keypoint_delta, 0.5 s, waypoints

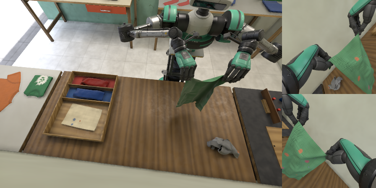R 245 521 378, 18 91 -38, 28 -42 -87, 0, tips 15 44 124, 21 51 126, 2 47 124, -12 47 122, -27 49 109. L 422 512 364, -19 90 -38, 45 43 78, 0, tips 16 -40 125, 21 -49 125, 5 -46 125, -12 -47 122, -27 -48 110. Base. Camera 962, 1 88 48, 100 -1 0

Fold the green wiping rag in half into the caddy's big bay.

R507499504482501494477501493t505531483i498479491m502492496r500501500l500501500 L490500504524501492530501489t503467483i498518491m499508495r500500500 B500500500
